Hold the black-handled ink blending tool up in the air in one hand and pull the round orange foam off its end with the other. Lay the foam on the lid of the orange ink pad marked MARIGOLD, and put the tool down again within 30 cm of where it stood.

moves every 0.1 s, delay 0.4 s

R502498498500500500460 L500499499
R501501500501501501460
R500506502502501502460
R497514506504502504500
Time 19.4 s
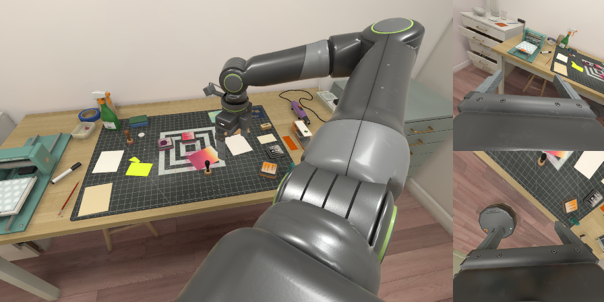C544 R507614371500600500556500583110e575539353 L350640259456529585585484550110e432636169

R494523511506504507460
R492531515508506509465
R490536519510507510500
R488538520511507511500
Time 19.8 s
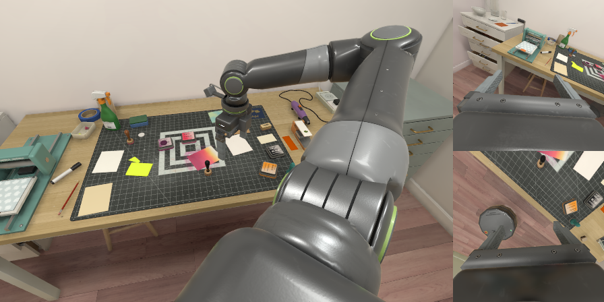C544 R506616372498600502557500582097e576541354 L350640259456529585585484550110e432636169

R488539520511507511500
R489539521511507511500
R488539521511507511500
R488540521511507511500
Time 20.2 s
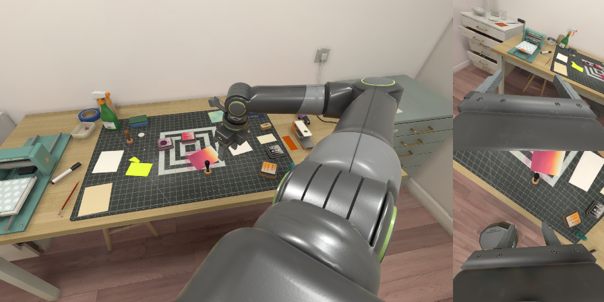C544 R502631380485598515565498576055e580564352 L349640259456529585585484550110e431636169

R488539521511507511500
R488536520510506509500
R489531517507504507500
R491523513504502504500
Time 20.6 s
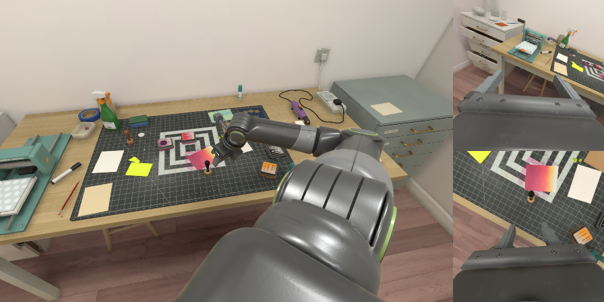C544 R496649390471590532573499568055e579591343 L349640259456529585585484550110e431636169

R494514508
R497506504501501500500
R500502501
hold
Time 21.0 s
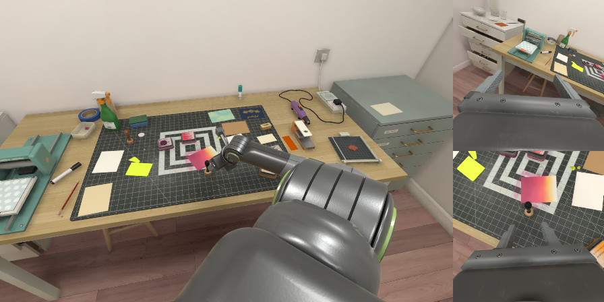C544 R491665398464582545578500562055e572611333 L349640259456529585585484550110e432636169

hold
hold
hold
R500498499
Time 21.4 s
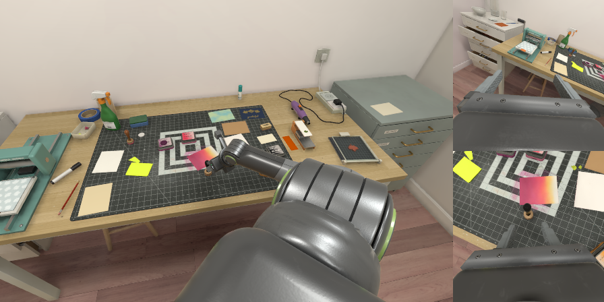C544 R490668400464581546579500562055e569615332 L350640259456529585585484550110e432636169

R500497498
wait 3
R499503501
R496509504
R492518509
R489525513
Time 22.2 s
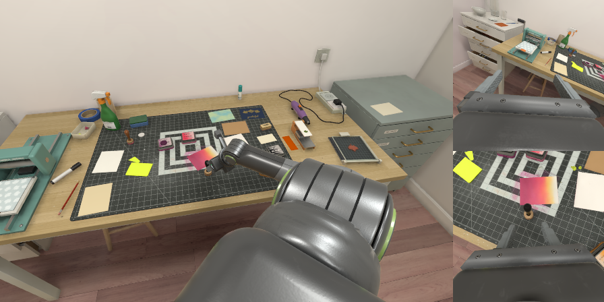C544 R490667400464581546579500562055e569615332 L350640259456529585585484550110e432636169

R487529516
R487530516
R490524512
R493516508
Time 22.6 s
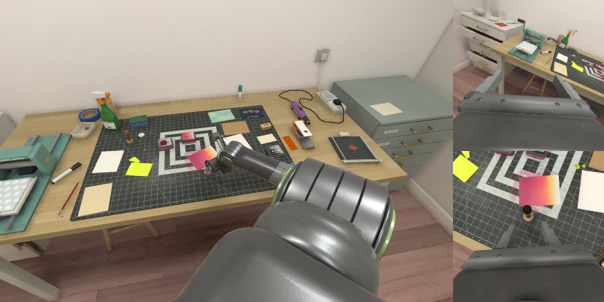C544 R487674404464581546579500562055e564618332 L349640259456529585585484550110e432636169

R496510505
R497507503
hold
R499499500
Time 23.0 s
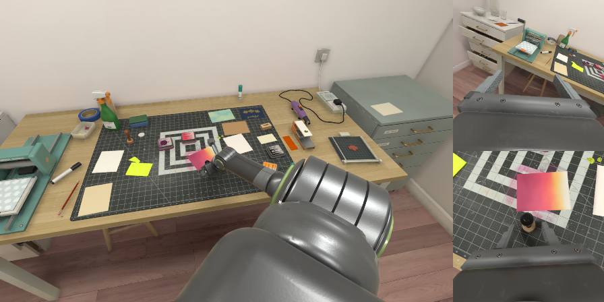C544 R482686410464581546579500562055e551623332 L350640259456529585585484550110e432636169

hold
R501499499500499501460
R501499499500499501460
R501499499500500500460
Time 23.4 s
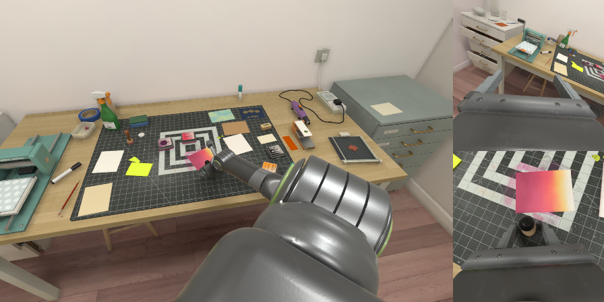C544 R481689412464581546579500562055e547624332 L350640259456529585585484550110e432636169

R500499499501500500460
R500499499501500500465
hold
hold
